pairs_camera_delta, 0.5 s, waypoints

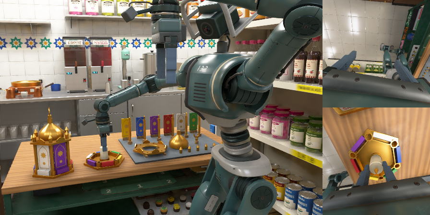R -283 197 1428, 1 98 19, -34 -18 93, 36. L 10 -73 667, 1 98 19, -17 -18 97, 110. Base. Camera 538, -1 -98 -19

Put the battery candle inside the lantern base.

R: position x=+0 y=+8 z=+1 rotation rx=+0.0 ry=-0.1 rz=+0.0 grip=-10 | L: position x=+0 y=+0 z=+0
